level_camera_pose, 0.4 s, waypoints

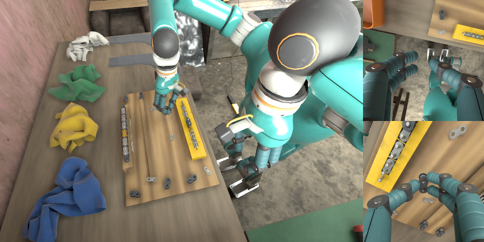R -44 485 436, -2 100 -3, -63 -4 -78, 9, tips 0 -14 145, 12 13 147, -12 13 147. L 125 326 172, 0 100 0, -38 0 93, 16, tips 0 17 145, 12 -16 147, -12 -16 147. Base. Camera 550, 0 79 61, 100 -1 0
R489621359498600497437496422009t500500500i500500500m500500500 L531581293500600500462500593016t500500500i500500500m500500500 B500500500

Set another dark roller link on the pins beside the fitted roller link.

R503618356497600499405497470000t500508497i500494498m500494498 Lt500501500i500500499m500500499
